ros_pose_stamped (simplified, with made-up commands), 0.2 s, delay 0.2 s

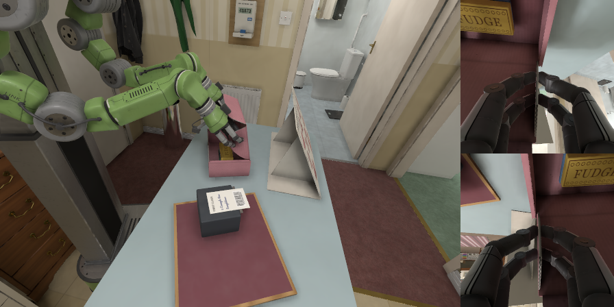R 534 -104 158, 64 -1 -76, 3 100 1, 0, tips 18 -3 145, 18 9 144, -18 8 144, -18 -5 143. L 529 108 157, 64 3 -77, -7 100 -1, 0, tips 18 5 146, 18 -7 146, -18 -7 146, -18 5 146. Base. Camera 428 -686 553, 12 79 -61, 99 -10 6
right_pose: {position: {x: 0.5343, y: -0.1041, z: 0.1581}, orientation: {x: 0.015, y: 0.939, z: 0.000, w: 0.343}}
right_gripper: {position: 0.0000}
right_thumb: {thumb_x: 0.0182, thumb_y: -0.0033, thumb_z: 0.1447}
right_index: {index_x: 0.0184, index_y: 0.0093, index_z: 0.1440}
right_middle: {middle_x: -0.0184, middle_y: 0.0082, middle_z: 0.1439}
right_ring: {ring_x: -0.0184, ring_y: -0.0047, ring_z: 0.1427}
left_pose: {position: {x: 0.5288, y: 0.1078, z: 0.1573}, orientation: {x: -0.035, y: 0.940, z: 0.006, w: 0.340}}
left_gripper: {position: 0.0000}
left_thumb: {thumb_x: 0.0183, thumb_y: 0.0055, thumb_z: 0.1458}
left_index: {index_x: 0.0184, index_y: -0.0069, index_z: 0.1458}
left_middle: {middle_x: -0.0184, middle_y: -0.0072, middle_z: 0.1458}
left_ring: {ring_x: -0.0184, ring_y: 0.0054, ring_z: 0.1458}
base: {forward: 0.0000, left: 0.0000, turn_left: 0.000}

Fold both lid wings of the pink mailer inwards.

right_pose: {position: {x: 0.5182, y: -0.0999, z: 0.1415}, orientation: {x: 0.059, y: 0.895, z: 0.001, w: 0.442}}
right_thumb: {thumb_x: 0.0182, thumb_y: 0.0160, thumb_z: 0.1325}
right_index: {index_x: 0.0184, index_y: -0.0172, index_z: 0.1286}
right_middle: {middle_x: -0.0184, middle_y: -0.0170, middle_z: 0.1289}
right_ring: {ring_x: -0.0184, ring_y: 0.0176, ring_z: 0.1292}
left_pose: {position: {x: 0.5126, y: 0.1037, z: 0.1428}, orientation: {x: -0.083, y: 0.893, z: 0.007, w: 0.441}}
left_gripper: {position: 0.0003}
left_thumb: {thumb_x: 0.0183, thumb_y: -0.0172, thumb_z: 0.1319}
left_index: {index_x: 0.0184, index_y: 0.0257, index_z: 0.1249}
left_middle: {middle_x: -0.0184, middle_y: 0.0245, middle_z: 0.1252}
left_ring: {ring_x: -0.0184, ring_y: -0.0258, ring_z: 0.1247}
base: {forward: 0.0001, left: 0.0000, turn_left: 0.000}
